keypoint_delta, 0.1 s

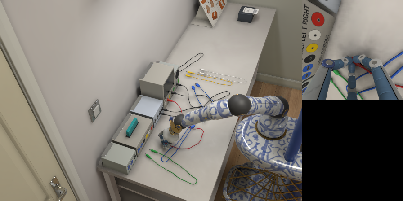R -37 1450 1100, -36 91 20, 80 42 -44, 4, tips 0 -9 144, 10 3 145, -10 3 145. Base. Camera 2287, -6 71 70, 100 8 0

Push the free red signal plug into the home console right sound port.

R500501500489495505509506494t500490503i506506502m495506502 B500500500
